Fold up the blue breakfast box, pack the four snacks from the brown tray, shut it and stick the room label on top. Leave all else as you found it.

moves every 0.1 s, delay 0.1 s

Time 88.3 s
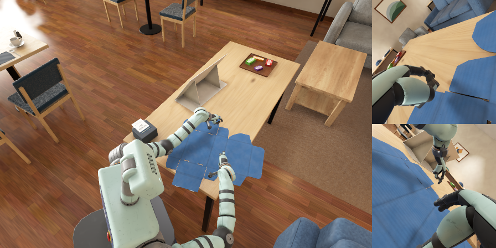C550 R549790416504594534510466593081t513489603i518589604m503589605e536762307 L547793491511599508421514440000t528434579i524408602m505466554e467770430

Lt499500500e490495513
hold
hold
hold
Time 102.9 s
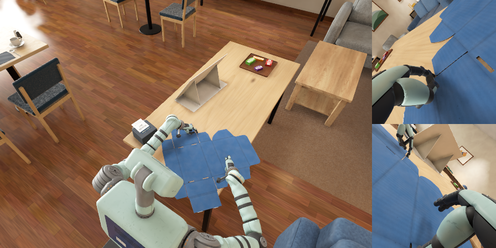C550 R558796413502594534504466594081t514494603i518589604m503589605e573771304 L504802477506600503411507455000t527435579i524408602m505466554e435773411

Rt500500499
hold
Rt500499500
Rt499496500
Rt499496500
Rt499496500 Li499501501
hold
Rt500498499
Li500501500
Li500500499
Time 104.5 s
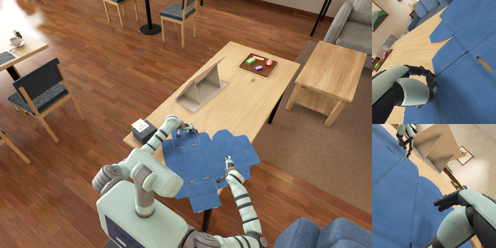C550 R558796413502594534504466594081t514491603i518589604m503589605e573771304 L504802477506600503411507455000t527435579i524408602m505466554e435773411

Rt500505501
Rt500504501 Li500501501
Rt500503501
hold
Rt500502500
Li500501500
Rt500500499 Li500500499
Li500501500
hold
Rt499497501
Rt499496501
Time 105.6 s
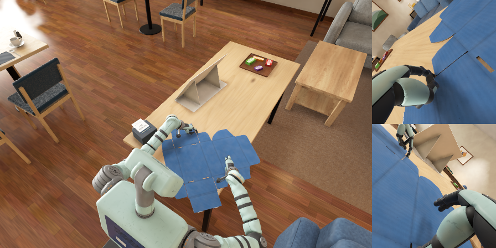C550 R558796413502594534504466594081t514495603i518589604m503589605e572771304 L504802477506600503411507455000t527435579i524408602m505466554e435773411

Rt499496500
Rt499496499
hold
Rt500497499
R500499500 L498499498
R502500500t500498499 L493500496500502500500
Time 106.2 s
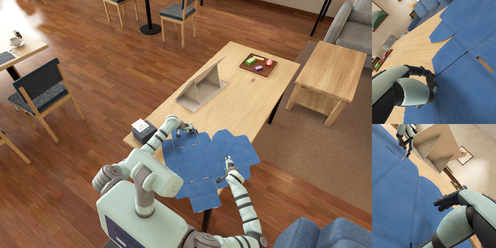C550 R558796413502594534504466594081t513489603i518589604m503589605e572771305 L504802477506600503411507455000t527435579i524408602m505466554e435773411

R504500501 L488500494500505500500i500501501
R505500502 L483500492500506500500
R506500502501499500500t497500500 L481500489500505500500
R507500503t497501500 L481499487500505501500i500502501
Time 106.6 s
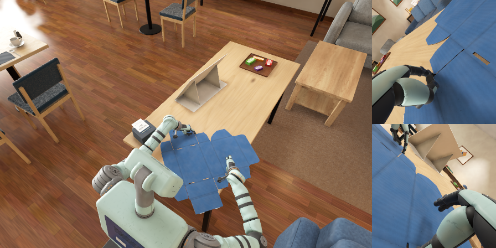C550 R560796414501594534504466594081t515487602i518589604m503589605e573770305 L497802474507600503408508461000t527435579i524405601m505466554e429777409

R508500503501499500500t496502500 L481499487499506501500
R507500504t496503500 L482499486499506500500
R507500504500499500500t496504501 L483499485499505500500
R507500505500498499500t497504501 L483500485499505501500i501503501
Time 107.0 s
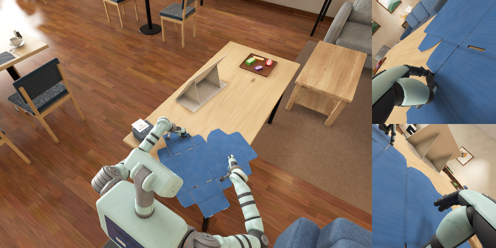C550 R563796416500594533503467594081t513487602i518589604m503589605e574768307 L489802468507600503405508469000t527435579i524405601m505466554e421781407

R506500505501498499500t498506502 L483500484500506501500
R506500505 L484499483500506500500
R506500505501499500500t498506501 L485499482499506500500i501504501
R506500506t499506501 L486500482499506501500i501504501e489506492
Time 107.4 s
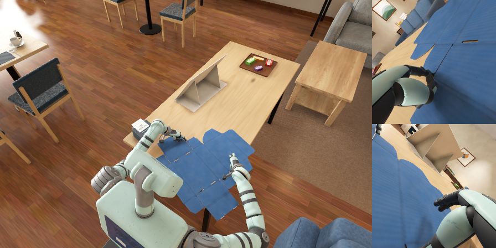C550 R566796418500594534501466594081t512490603i518589604m503589605e575766309 L482802461508600502403508477000t527435579i524406602m505466554e413784403

R505500506501498500500t499506501 L487500482499506501500i500504501
R504500506 L489500481499506500500i500505501
R504500506 L490500481500505500500
R504500505501499500500t499503500 L491500483500505501500
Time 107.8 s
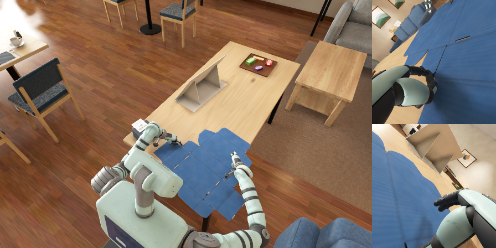C550 R568796421499594534499466594081t512493603i518589604m503589605e575764311 L478802454508600502402508484000t527435579i524408602m505466554e407787399

R503500504t500502500 L493500486499504501500
R502500504 L495500488499503501500
R502500503 L496500490499503501500
R501500501501499500500 L498500494i501503502
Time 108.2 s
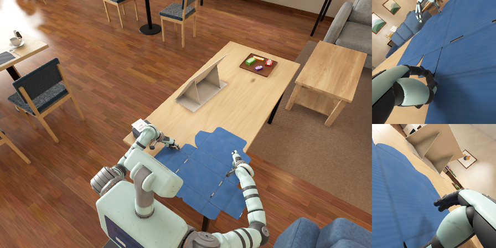C550 R569796423499594534499466594081t513493603i518589604m503589605e575763313 L474802448508600501401508490000t527435579i524409602m505466554e403788397

R500500500
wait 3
Li502503501
hold
hold
Li502503500
hold
hold
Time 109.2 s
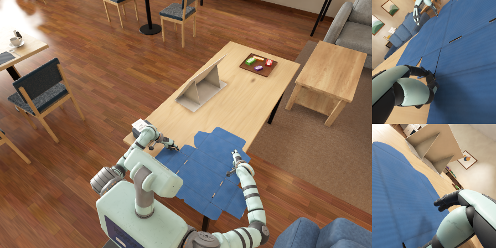C550 R569796423499594534498466594081t513493603i518589604m503589605e575763313 L474802447508600500401508490000t527435579i525409602m505466554e403788397

Li501503501
Li501502501
hold
Rt500502500
Li501503501
hold
hold
Li500502501
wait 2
Rt500501501
hold
Li501501501
hold
Rt500501500
Li501500500
hold
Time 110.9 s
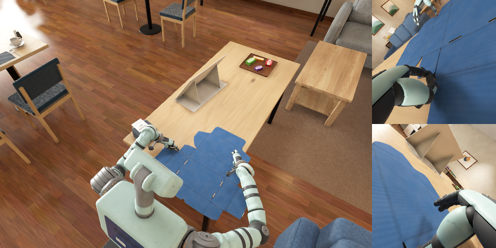C550 R569796423499594534498466594081t513494603i518589604m503589605e575763313 L474802447508600500401508490000t527435579i524408602m505466554e403787397

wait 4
Li500500499
hold
hold
Li500501500
hold
Li500500501
hold
Li500501501
hold
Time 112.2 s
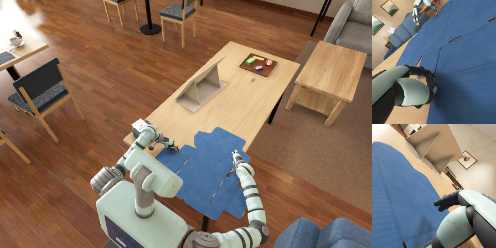C550 R569796423499594534498466594081t513494603i518589604m503589605e575763313 L474802447507600500401507490000t527435579i524408602m505466554e403787397

Rt501501500
hold
Li501501500
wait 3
R500495499 L500494500
R501489498t500507503i499494501m500497500 L500488502e503496506
R501480498t499510502i499492501m500495500 L500478502e503493510
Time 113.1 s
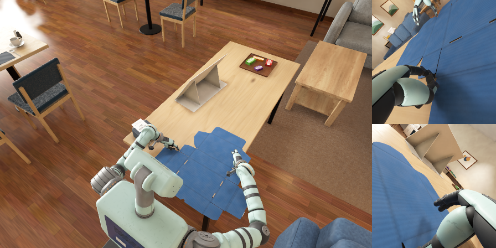C550 R570793423499594534498466594077t514497605i518586605m503588605e576762313 L474799448507600500401507490000t527435579i525409602m505466554e403787399

R499474499t499507501i500493501m500495500 L500472500i499499500
R499482499t499502499i500495500m500495500 L500480499
Rt500501499i500495500m500495500 L499492499
R500498499t500502500i500495500m500495500
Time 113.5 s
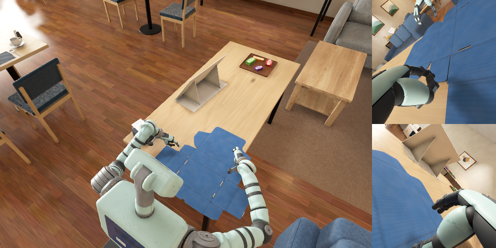C550 R570787423499594534498466594064t513503605i518578605m503581605e577759313 L474792448507600500401507490000t527435579i524407602m505466554e403784402

Rt500505500i500495500m500495500
Rt500505500i500495500m500495500
Ri500495500m500495500
Rt500504500i500495500m500495500 L499499499
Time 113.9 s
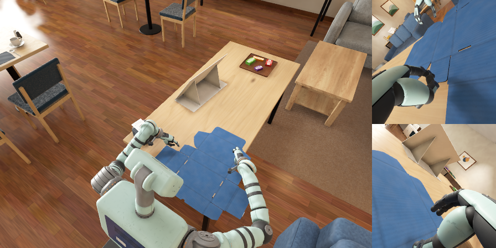C550 R570787423499594534498466594053t513507605i518572605m503575605e578759313 L474792448507600500401507490000t527435579i524407602m505466554e403784402

R498499499t500504500i500495500m500495500
Rt500504500i500495500m500495500 L499499500
Rt500504500i500495500m500495500
Rt500504500i500495500m500495500
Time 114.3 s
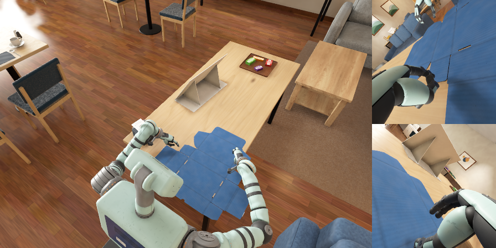C550 R570787423499594534498466594044t513512605i517566605m503570605e577759313 L474792448507600500401507490000t527435579i524407602m505466554e402784402

Rt500504500i500495500m500495500
Rt500504500i500495500m500495500
Rt500504500i500495500m500495500
Rt500504500i500495500m500495500
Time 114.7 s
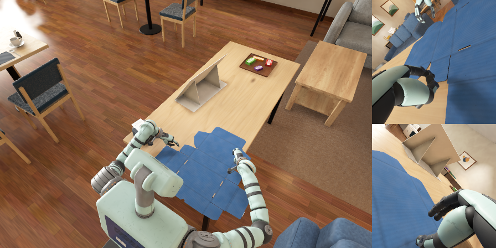C550 R570787423499594534498466594033t513516605i517560605m503564605e577759313 L474792448507600500401507490000t527435579i524407602m505466554e402784402

Rt500504500i500495500m500495500 Lt500501501
Rt500504500i500495500m500495500 Lt500511512i499501501m500501509
Rt500505500i500495500m500495500 Lt496534525i496502502m500493532
Rt500505500i500495500m500495500 Lt491557525i495503502m499470547
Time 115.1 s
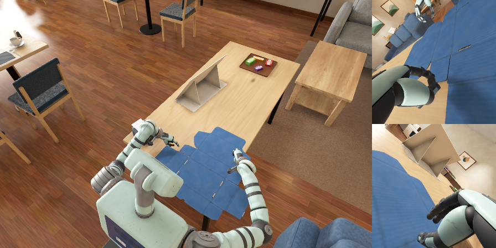C550 R570787423499594534498466594021t513521605i517553605m503557605e577759313 L474792448507600500401507490004t526453598i522408603m502466575e402784402

Rt500505500i500495500m500495500 Lt489557514i495503502m501451540
Rt500505500i500494500m500495500 Lt489545501m501456520
Rt500505500i500494500m500495500 Lt493527495m498469504
Rt500505500i500494500m500495500 Lt496514497m499484500
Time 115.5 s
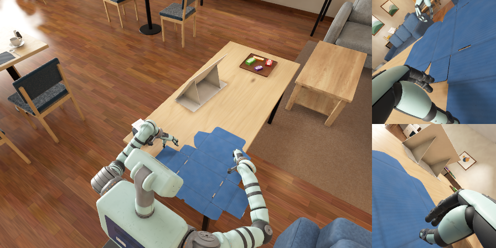C550 R570787423499594534498466594010t513527605i517548606m503552605e577759313 L474792448507600500401507490077t514505605i518412605m505418606e402784402

Rt500505500i500494500m500495500
Rt500505500m500495500
Rt500505500m500495500
Rt499506500m500495500e496505503
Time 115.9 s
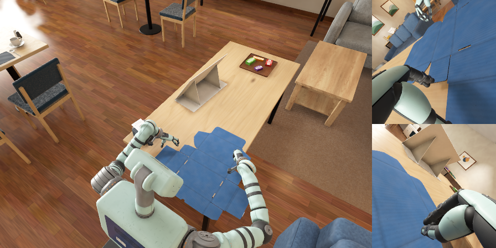C550 R570787423499594534498466594000t513532605i518543606m503546606e577759313 L474792448507600500401507490081t513511603i518413605m504410606e402784402

Rt500504499i500497499m500499499e489516504
Rt501513495i499491497m500496498e483524505
Rt502516493i499489495m500495497e479526507
Rt501508497i500494497m500498499e477525508
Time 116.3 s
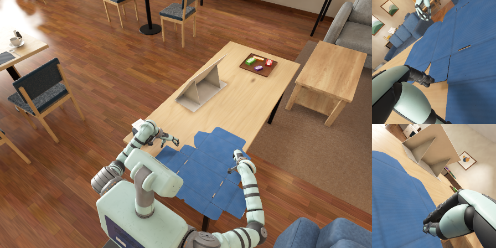C550 R570787423498594534498466594000t512537604i518542605m503542604e571768314 L474792448507600500401507490081t513511603i518413605m504410606e402784402

Rt501503499i500497499m500500501e482518507
hold
Rt501502499i499497499
hold
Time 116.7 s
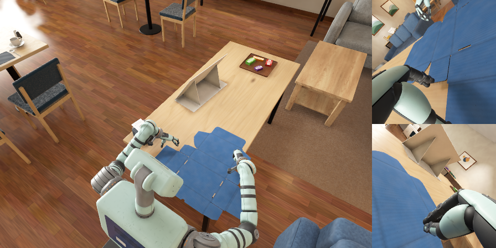C550 R570787423499594534498466594000t512535604i518542605m503542605e567773316 L474792448507600500401507490081t513511603i518413605m504410606e402784402

R500498499m500499499
Ri500497499 Lt500496501i500502500m500502499
R504497502504500505500 L499498499500497496500t500494502m500501500
R508495506509500511500 L499497500499494491500t500491502i500503501m500502500
R510494503510500514500 L499497500499493489500t500499500i500498499m500503500
R512494496509501515500 L499496501499492488500
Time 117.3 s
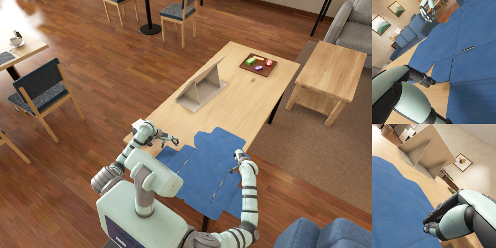C550 R572786425488590542502458591000t512535604i518542606m503542605e566774315 L474792449516599500402515484076t513504605i517418606m504412605e402787398

R515495485507504515500 L499497501498492488500
R516496476506506516500 L499498500498492489500
R517497472505506517500 L499497499499492489500e508512482
R517497471505506517500 L499497499499492489500
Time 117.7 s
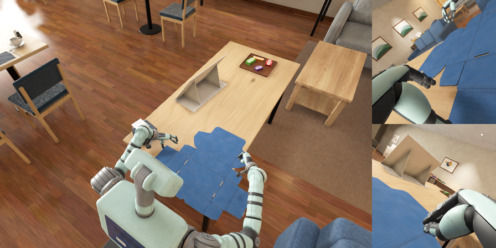C550 R578784418471580553519451585000t512535604i518542606m503542605e567777305 L474791449533594500409532472078t513506604i517418606m504414605e403792390

R517497472505506517500 L500496496497493490500
R516497472504505517500 L502495492494493491500
R516497472504505517500e495508480 L505494484492494492500
R516497472505506517500 L506492477490496493500
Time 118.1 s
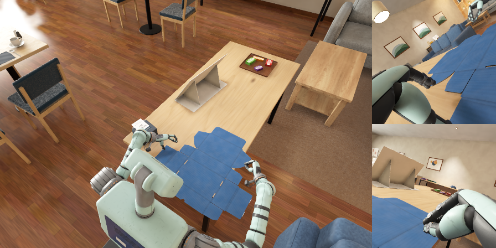C550 R586783404455564562541453578000t512535604i518542606m503542605e566781294 L476789445548588497420542458078t513507604i517418606m504414605e405796383

R515498474504506516500 L507491474488496494500
R514498477503505516500 L508491473487496494500e504506486
R510500489500502517500 L508492474488497494500e505506485
R504501503496500517500 L507492474488497494500e504505485
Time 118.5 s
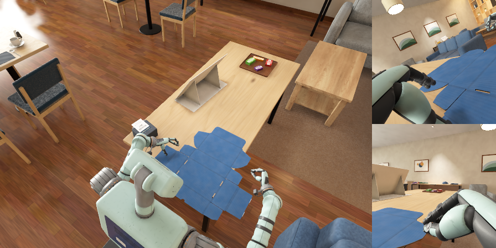C550 R592782395445549568557463573000t512535604i518542606m503542605e565782288 L479785433556581485426540446078t513507604i517418606m504414605e405798376

R501501510494499517500 L507492474488497494500e503504484
R501501510494498517500 L507492474488497494500e498503485
R500502510494498517500 L508496474487497494500e492502487
R500502510494498517500 L510502474487498495500e491502486
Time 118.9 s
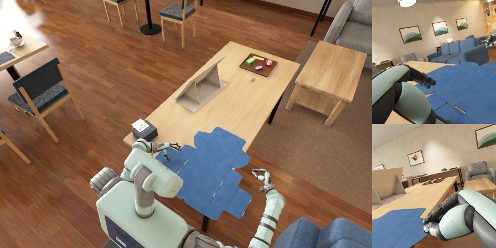C550 R592783400431537562562486577000t512535604i518542606m503542605e568779293 L483783421564572473433535434078t513507604i517418606m504414605e404800369

R501501510493498517500 L511507474487499495500e491501485
R501501510493499516500 L512509475487499494500e492501483
R500502510494499516500 L512510475487499494500e490501485
R500502510494498517500 L512510474487499495500e488500488
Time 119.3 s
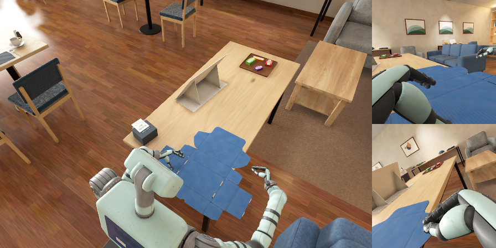C550 R593785404421523557560511579000t512535604i518542606m503542605e571775301 L489787410570560461437526427078t513507604i517418606m504414605e400800361

R500501511494498516500 L512510475487499495500e492500486
R500501510494499516500 L511510476488499494500e493499486
R500501506496499511500 L507506483492499496500e494499492
L502501493
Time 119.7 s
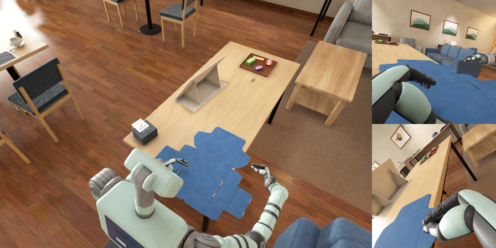C550 R593785408416509554554529579000t512535604i518542606m503542605e571771308 L494791400574548454440518422078t513507604i517418606m504414605e396800356

R499498500
hold
hold
hold
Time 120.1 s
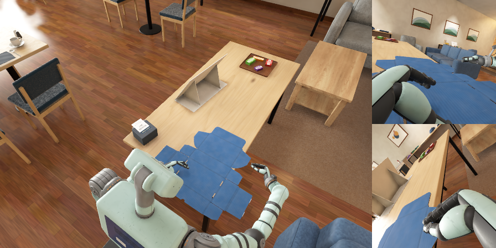C550 R593786409416509554554530579000t512535604i518542606m503542605e571771309 L494791399574548453440517422078t513507604i517418606m504414605e396800356

L499499500
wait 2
L499506499
L499513498
L500515498499500500500
